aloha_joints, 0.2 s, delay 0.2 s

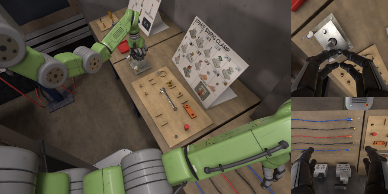R joints 14 10 71 34 117 151 13, 561 -319 270, 0 0 -100, 0 100 0, 126, tips 18 -74 147, 18 74 147, -18 74 147, -18 -74 147. L joints 27 17 32 49 139 121 -105, 537 426 100, 0 0 -100, 80 -60 0, 13, tips 19 15 146, 18 -15 146, -18 -9 144, -18 9 144. Torso joints 813. Base. Camera 299 -316 817, 15 53 -83, 88 -46 -14
[0.467, 0.301, 0.556, 0.854, 2.420, 2.114, -1.830, 0.11, 0.019, 0.015, 0.146, 0.018, -0.015, 0.146, -0.018, -0.009, 0.144, -0.018, 0.009, 0.144, 0.250, 0.168, 1.236, 0.586, 2.046, 2.638, 0.225, 1.00, 0.018, -0.074, 0.147, 0.018, 0.074, 0.147, -0.018, 0.074, 0.147, -0.018, -0.074, 0.147, 0.813, 0.000, 0.000, 0.000]

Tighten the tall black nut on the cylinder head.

[0.447, 0.412, 0.405, 0.894, 2.420, 2.113, -0.817, 0.11, 0.019, 0.015, 0.146, 0.018, -0.015, 0.145, -0.018, -0.012, 0.144, -0.018, 0.012, 0.144, 0.251, 0.168, 1.237, 0.586, 2.045, 2.638, 0.224, 1.00, 0.018, -0.074, 0.147, 0.018, 0.074, 0.147, -0.018, 0.074, 0.147, -0.018, -0.074, 0.147, 0.813, 0.000, 0.000, 0.000]
